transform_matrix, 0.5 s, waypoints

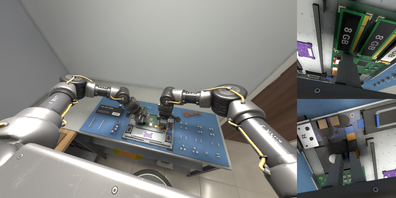R 481 3 43, 0 0 -100, -100 -2 0, 14. L 478 113 39, 1 -50 -86, 100 2 0, 0. Base. Head 14 48. Camera 127 19 695, 65 16 -74, 24 -97 0
right matrix: 0.018 -1.000 -0.002 0.481 -1.000 -0.018 -0.003 0.003 0.003 0.002 -1.000 0.043; gripper: 0.014
left matrix: -0.015 1.000 0.006 0.478 0.864 0.016 -0.504 0.113 -0.504 -0.003 -0.864 0.039; gripper: 0.000
base: 0.000 0.000 0.000
head: 0.243 0.836

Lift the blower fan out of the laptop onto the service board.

right matrix: 0.028 -1.000 0.000 0.481 -1.000 -0.028 -0.002 0.003 0.002 0.000 -1.000 0.041; gripper: 0.001
left matrix: -0.018 1.000 0.005 0.478 0.869 0.018 -0.495 0.113 -0.495 -0.005 -0.869 0.038
base: 0.000 0.000 0.001
head: 0.241 0.836
